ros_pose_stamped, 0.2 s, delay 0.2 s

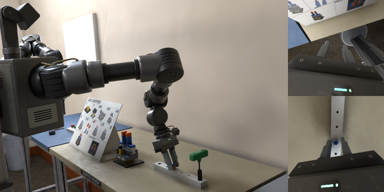R 436 -457 43, 0 -33 -95, -100 0 0, 31. L 370 183 227, 0 0 -100, -71 -70 0, 44. Base. Camera -523 -1140 500, 76 64 -14, 64 -77 -7
right_pose: {position: {x: 0.4358, y: -0.4566, z: 0.0427}, orientation: {x: 0.699, y: -0.696, z: 0.117, w: 0.117}}
right_gripper: {position: 0.0308}
left_pose: {position: {x: 0.3700, y: 0.1830, z: 0.2270}, orientation: {x: 0.923, y: -0.384, z: -0.001, w: 0.000}}
left_gripper: {position: 0.0436}
base: {forward: 0.0000, left: 0.0000, turn_left: 0.000}

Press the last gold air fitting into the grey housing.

right_pose: {position: {x: 0.4359, y: -0.4562, z: 0.0423}, orientation: {x: 0.699, y: -0.696, z: 0.118, w: 0.116}}
right_gripper: {position: 0.0000}
left_pose: {position: {x: 0.3697, y: 0.1831, z: 0.2271}, orientation: {x: 0.923, y: -0.384, z: -0.001, w: 0.000}}
